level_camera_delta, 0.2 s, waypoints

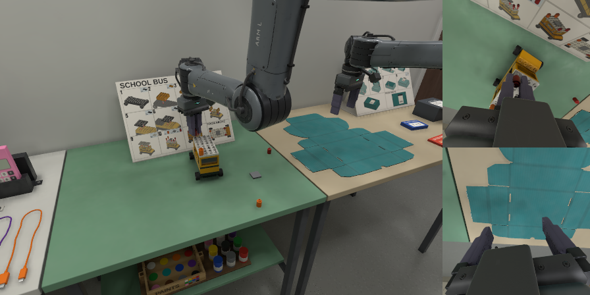R 444 366 894, 0 100 0, 80 0 60, 94. L -93 417 813, 0 100 0, 80 0 60, 14. Base. Camera 1332, 0 51 86, 100 0 0

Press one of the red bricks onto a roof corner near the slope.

R500500500 L500505501500500500493
